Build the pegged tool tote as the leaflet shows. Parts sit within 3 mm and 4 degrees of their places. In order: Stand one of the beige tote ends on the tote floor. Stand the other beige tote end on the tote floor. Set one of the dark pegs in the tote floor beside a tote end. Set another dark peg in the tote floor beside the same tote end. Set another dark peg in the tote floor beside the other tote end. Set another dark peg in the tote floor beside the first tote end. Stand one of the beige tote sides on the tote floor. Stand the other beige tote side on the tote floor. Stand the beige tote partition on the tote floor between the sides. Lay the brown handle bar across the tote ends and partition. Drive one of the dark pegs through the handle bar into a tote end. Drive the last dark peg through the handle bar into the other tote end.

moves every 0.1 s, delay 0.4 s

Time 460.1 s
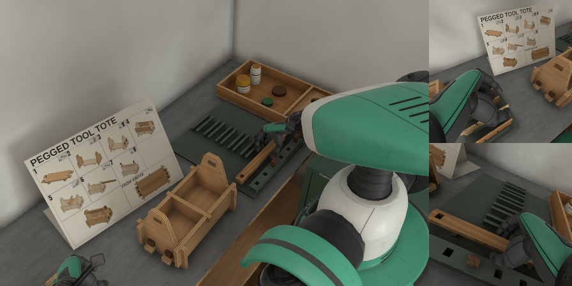C544 R545772520479595476422499562039t515519624i521574625m504573625r488574622l472577609e634680482 L429732380537587533564501424020t515478624i515429625m506456574r490460566l479461560e478668282

Ri500496500m498495501
Rt501506500i500496501m498495501
Rt501509499i500496500m498495501
Rt501512498i500496500
Rt501512497i500496500m501494500
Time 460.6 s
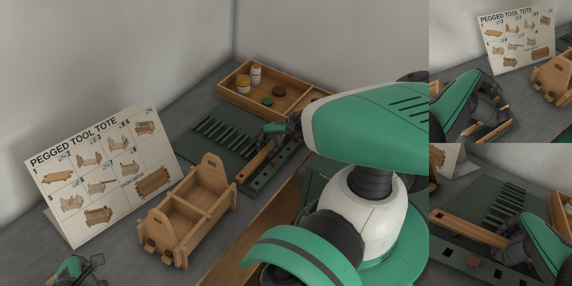C544 R545772520479595476422499562026t516529624i522570626m504570626r488574622l472577609e634680482 L429732380537587533564501424020t515478624i515429625m506456574r490460566l479461560e478668282

Rt500511497
Rt499509498i499495500
Rt499508498
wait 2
R500495500
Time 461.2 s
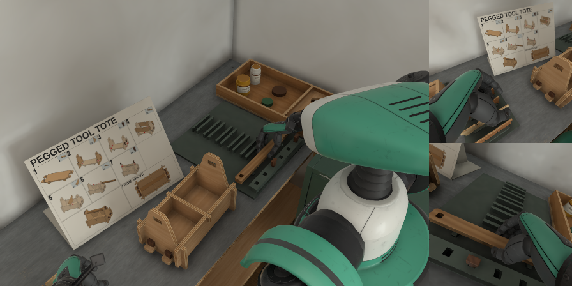C544 R545772520479595476422499562024t516530625i522569628m503569629r488574622l472577609e635680482 L429732380537587533564501424020t515478624i515429625m506456574r490460566l479461560e478668282

R500489500
R499483500t498503499
R500481500t498504498
R500482499t498504498m501494499
R500485500
R500492500t499508498
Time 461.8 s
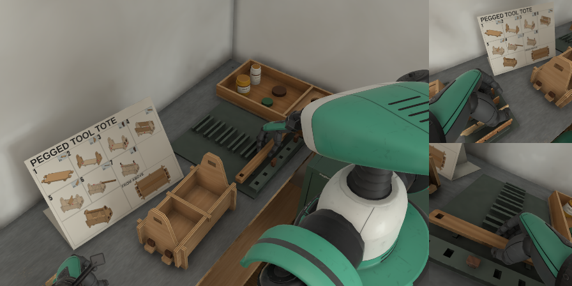C544 R545770520480595475422499562024t516530625i522569628m502568629r488575622l472577609e635679482 L429732380537587533564501424020t515478624i515429625m506456574r490460566l479461560e478668282

Rt500512497
hold
hold
R495493499498500501500
